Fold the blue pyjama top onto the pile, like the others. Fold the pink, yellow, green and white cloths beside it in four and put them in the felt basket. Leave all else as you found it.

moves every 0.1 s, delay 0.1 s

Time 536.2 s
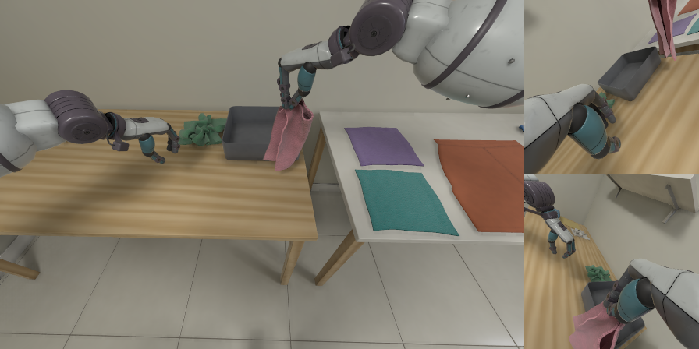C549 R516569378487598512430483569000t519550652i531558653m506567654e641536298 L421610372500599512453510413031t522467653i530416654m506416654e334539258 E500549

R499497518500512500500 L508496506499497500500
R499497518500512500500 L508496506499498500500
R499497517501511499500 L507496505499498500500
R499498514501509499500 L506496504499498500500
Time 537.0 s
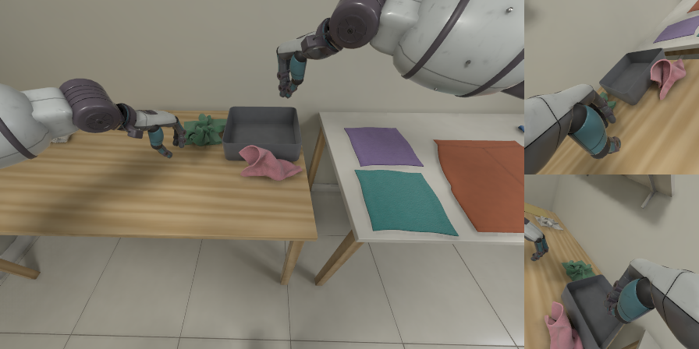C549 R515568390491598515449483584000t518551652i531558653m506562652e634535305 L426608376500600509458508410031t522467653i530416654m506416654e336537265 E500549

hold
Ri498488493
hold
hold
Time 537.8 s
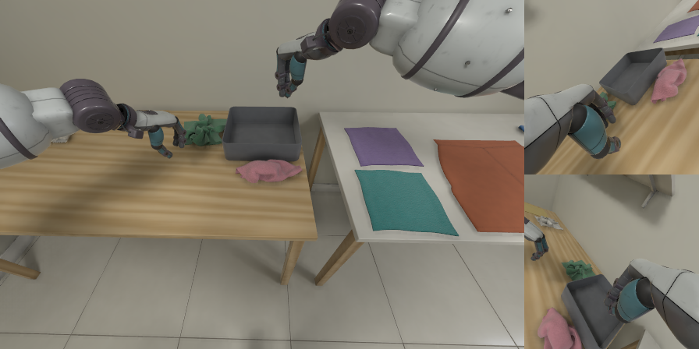C549 R515568390491598515449483584000t518554651i531562654m505564652e634535305 L426608376499600509458508410031t522467653i530416654m506416654e336537265 E500549

B500513500
Rt502498500 B500517501
Rt502499500 B500521501
B500524501
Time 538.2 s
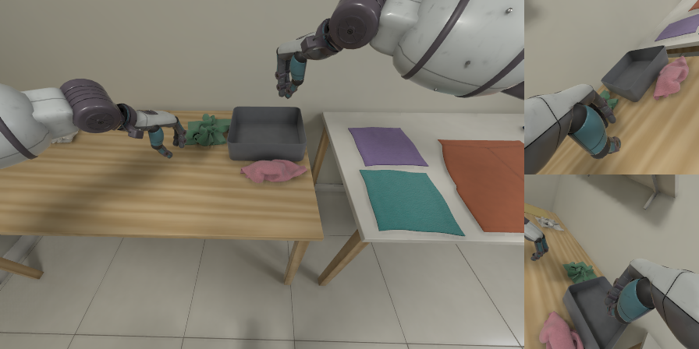C549 R515568390491598515449483584000t519551652i531564655m505566654e635535305 L426608376499600509458508410031t522467653i530416654m506416654e337537265 E500549

B500528501
Rt502510497i500493497m500497498 B500531501
Rt504520493i499487494m501493497 B500533501
Rt504521491i499486493m501493496 B500535501
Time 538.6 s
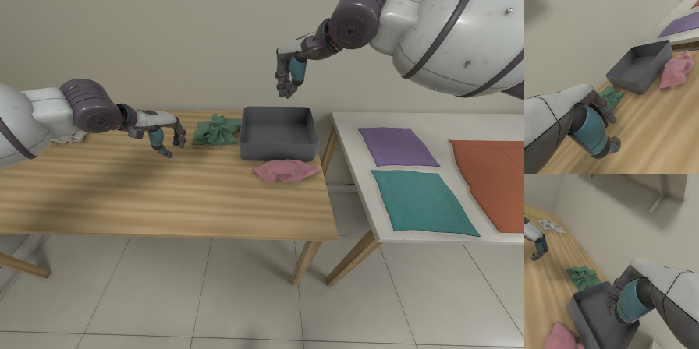C549 R515568390491598515449483584000t519552651i531563654m505565653e636535305 L426608376499600509458508410031t522467653i530416654m506416654e338537265 E500549

Rt503512495i499492496m501497498 B500537501
Rt502504498i498497499m500499500 B500538501
Rt501496501i498502501m500502501 B500538502
Rt500496501i499502501 B499539502
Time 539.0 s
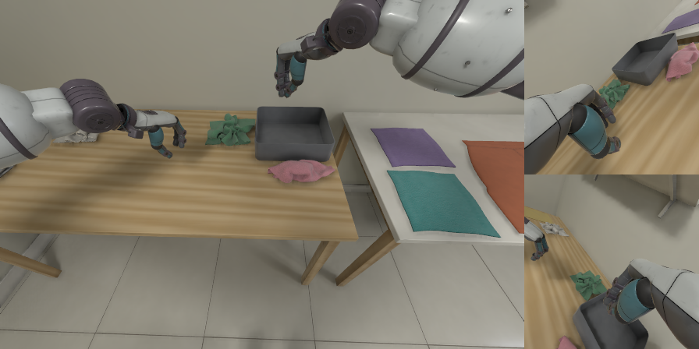C549 R515568390491598515449483584000t519554651i532563654m506565653e636535305 L426608376500600509458508410031t522467653i530416654m506416654e338537265 E500549

B499538501
B500537501
Rt501503499i500497499m500499500 B500536501
Rt503514495i499490496m500495498 B500534501
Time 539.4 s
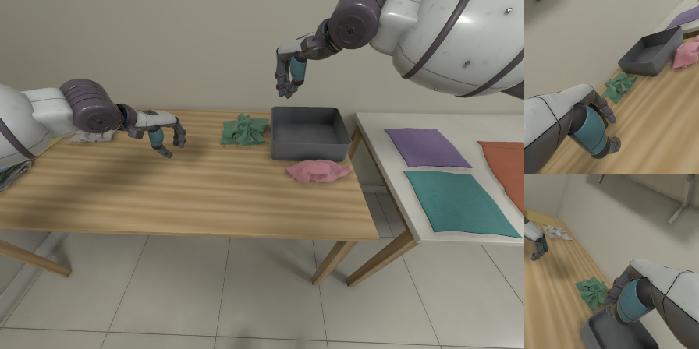C549 R515568390491598515449483584000t519550651i532564655m506566654e637535305 L426608376500600509458508410031t522467653i530416654m506416654e339537265 E500549

Rt504523490i499484492m500492496 B500532501
Rt503519492i499487494 B500529501
Rt502510496i498494497m500497498 B500526501
Rt501500500i496503501m501499500 B500522501
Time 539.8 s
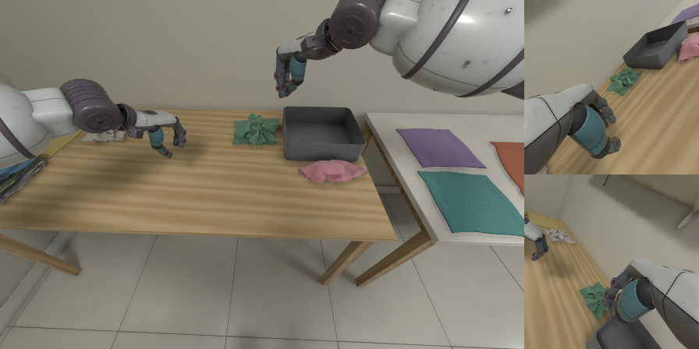C549 R515568390491599515449483584000t519557649i535557652m505565653e636535305 L426608376500600509458508410031t522467653i530416654m506416654e338537265 E500549

Rt501493502i497507503m500501501 L501500500 B500518501
Rt501492502i499505502m500501501 B500514501
B500511500
B500506500
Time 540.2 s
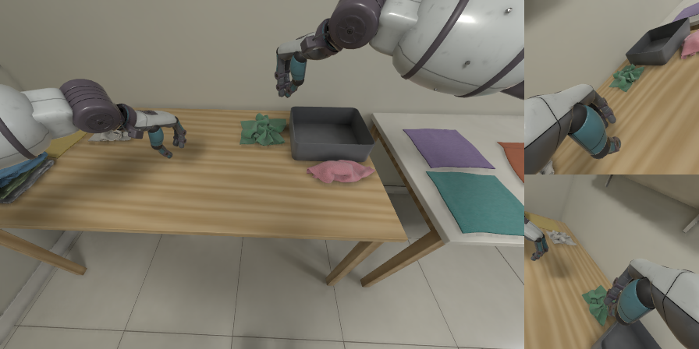C549 R515568390491599515449483584000t519551650i532564655m505566654e635535305 L426608376500600509458508410031t522467653i530416654m506416654e337537265 E500549

Rt501506498i500495498m500498499
Rt503518494i499488495m501494497
Rt504524491i498484493m501492496
Rt503516494i498489495m501495497
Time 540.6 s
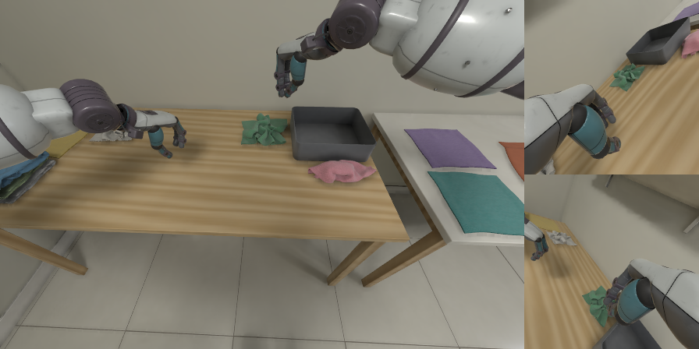C549 R515568390491598515449483584000t520554650i533562654m506564653e634535305 L426608376500600509458508410031t522467653i530416654m506416654e336537265 E500549

Rt502507497i497496498m500498499
Rt501498500i497502501m500499500
Rt500493502i498505502m500501501
Rt500493502
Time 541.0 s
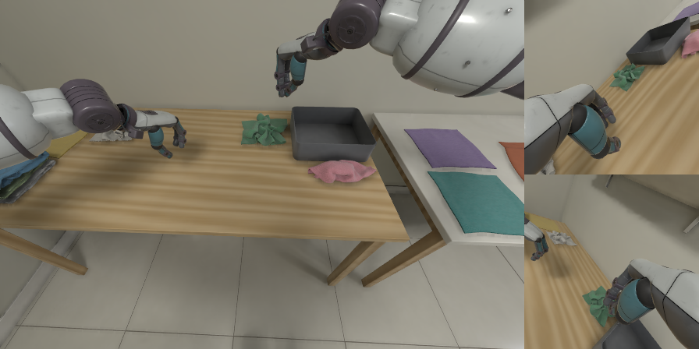C549 R515568390491598515449483584000t519555649i533562654m506565654e635535305 L426608376500600509458508410031t522467653i530416654m506416654e337537265 E500549

Rm500501500
hold
Rt501504499i499497499m500499499
R503505499500498499500t502499500i499502500m500503500
R506511498499495499500t501486502i500516502m500515501
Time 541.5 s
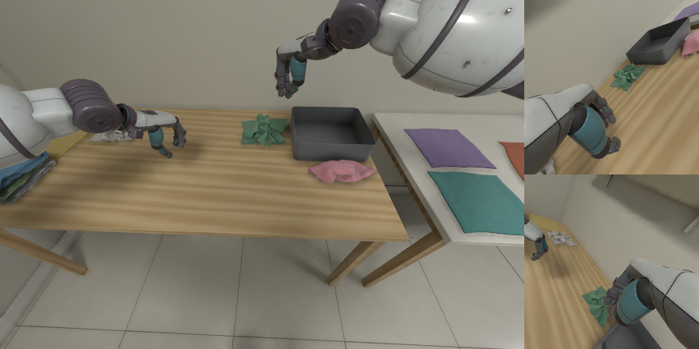C549 R515568390491598515449483584000t519550651i532564655m506566654e634535305 L426608376500600509458508410031t522467653i530416654m506416654e336537265 E500549

R511519497498491498500t501474503i501522502m500520501
R515525497498489498500t501476502i499520501m500515500
R517528497497488497500i499515499m500513500
R517528497497487497500
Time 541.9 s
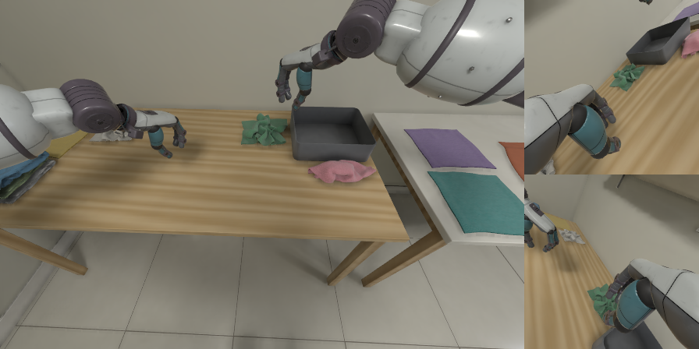C549 R519575389492599512439486578034t520529653i532583656m506584655e637538302 L426608376500600509458508410031t522467653i530416654m506416654e336537265 E500549

R515528497497487497500t500499500i499505499e506508493
R516527498497487498500t501500500i499501499e505507494
R516526499497487498500
R516527500497487497500
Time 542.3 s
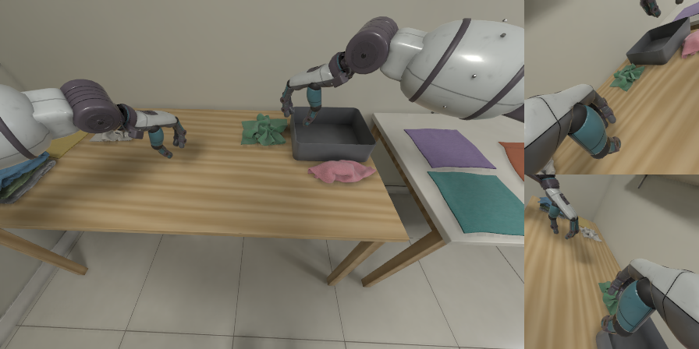C549 R526587387495600506424492565047t521524653i530592655m506591655e640542299 L426608376500600509458508410031t522467653i530416654m506416654e336537265 E500549

R515526500497487497500
R515526500497487497500
R516525501498487497500
R516525502498487497500e497508502
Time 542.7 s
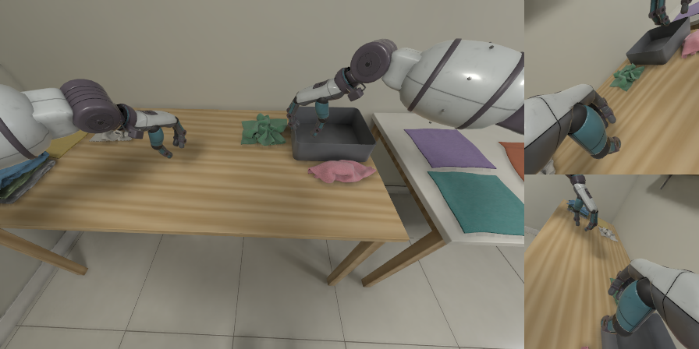C549 R533599387498600502413497549047t522524653i530591654m506591655e641548298 L426608376500600509458508410031t522467653i530416654m506416654e336537265 E500549

R517524503498487497500
R518522504499487497500
R519522505500487498500
R520521506500487498500
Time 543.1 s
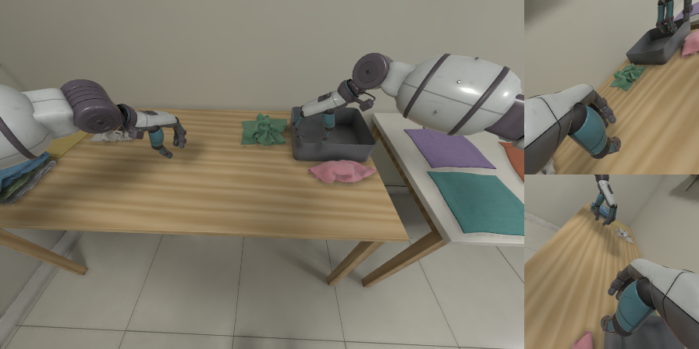C549 R541609388502600500405502531047t522524653i530591654m506591655e640552299 L426608376500600509458508410031t522467653i530416654m506416654e336537265 E500549

R519521506499487497500
R516522505499487497500
R511524504499487497500e491507508
R508526503499487497500e490507509
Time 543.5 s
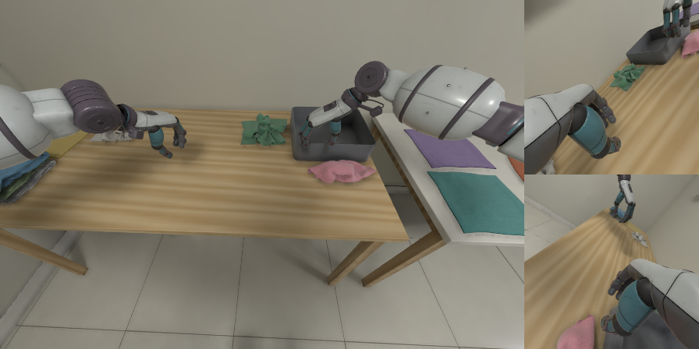C549 R549618391504600500401504511047t522524653i530591654m506591655e637557301 L426608376499600509458508410031t522467653i530416654m506416654e336537265 E500549

R504530502500491496500e489507510
R500534501500496495500
R500531500500499494500
R499525499500500495500
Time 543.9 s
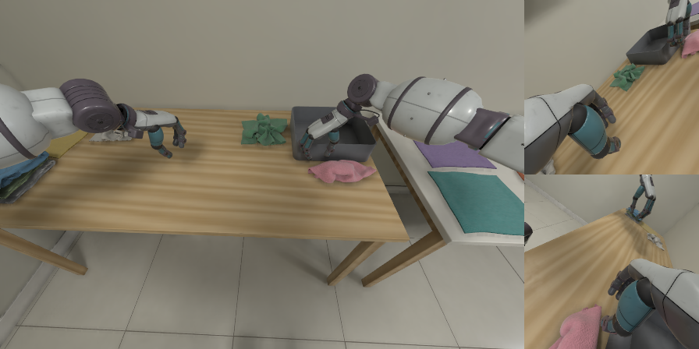C549 R551630391509600500400509498047t522524653i530591654m506591655e633560304 L426608376500600509458508410031t522467653i530416654m506416654e336537265 E500549

R499514500
hold
hold
hold
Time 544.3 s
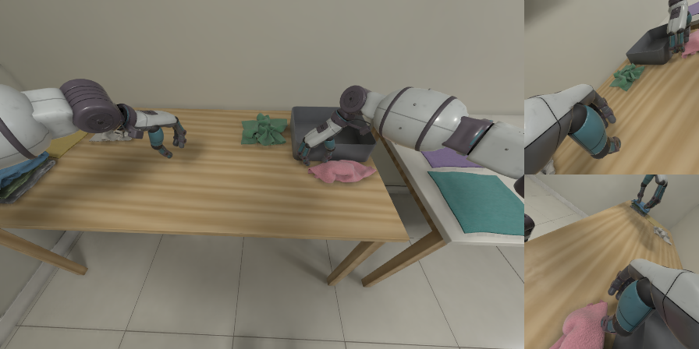C549 R551637391514599500401514498047t522524653i530591654m506591655e631562305 L426608376500600509458508410031t522467653i530416654m506416654e336537265 E500549

R500504500
R500508500
R500512499
R501514498
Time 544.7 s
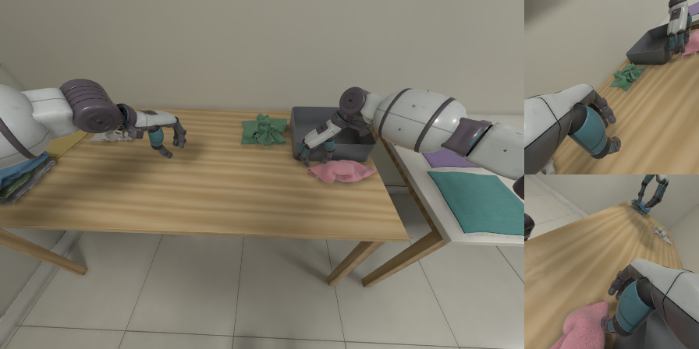C549 R551639391514599500401514498047t522524653i530591654m506591655e631563305 L426608376500600509458508410031t522467653i530416654m506416654e336537265 E500549

R501517498
R500517498e499504500
R499513498
R500508499
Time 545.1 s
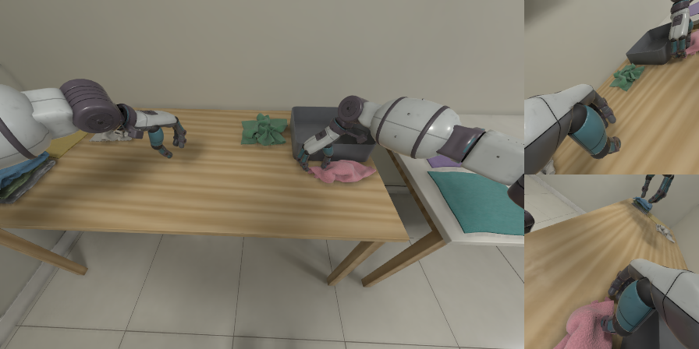C549 R551646390514599500401514498047t522524653i530591654m506591655e630566305 L426608376500600509458508410031t522467653i530416654m506416654e336537265 E500549

R500505499
hold
Rt500501500
hold
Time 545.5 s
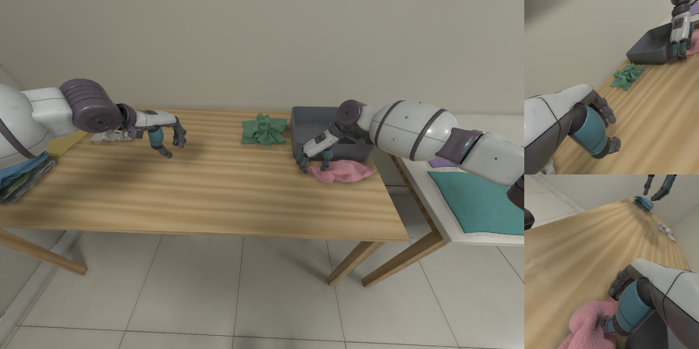C549 R551648390514599500401514498046t522525653i530591654m506591655e630566304 L426608376500600509458508410031t522467653i530416654m506416654e336537265 E500549

Rt500502500i500499500m500498500
R501501500t500505500i500496500m500495500
R502501500t500505500m500495500
R503501500t500505500i500496500m500495500
R503501501t500504500i500496500m500495500
R503501500t500504500i500496500m500495500
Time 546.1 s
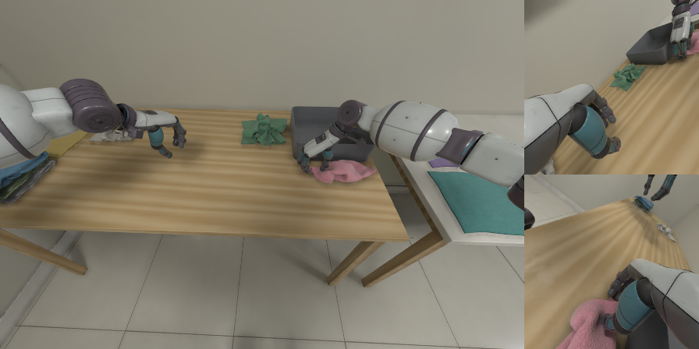C549 R552648390514599500401514498037t522529653i530587654m506586655e631566304 L426608376500600509458508410031t522467653i530416654m506416654e336537265 E500549

R503501500t500504500i500496500m500494500
R503501500t500504500i500496500m500494500
R503501500t500504500i500496500m500494500
R503501500t500504500i500495500m500494500
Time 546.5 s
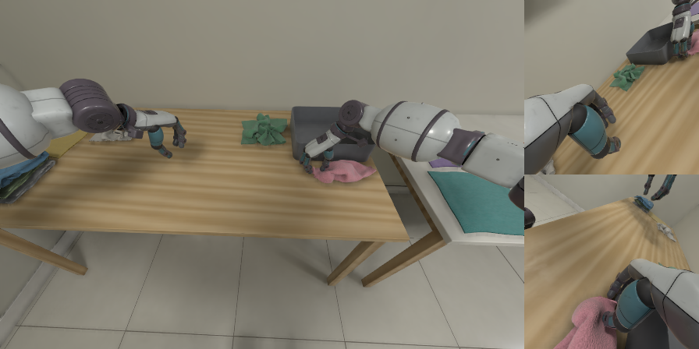C549 R553648390514599500401514498027t522533653i530582654m506579655e631566304 L426608376500600509458508410031t522467653i530416654m506416654e336537265 E500549

R503501500t500505500i500495500m500494500
R503502500t500505500i500495500m500494500
R503502500t500505500i500495500m500494500
R503502500t500505500i500495500m500494499
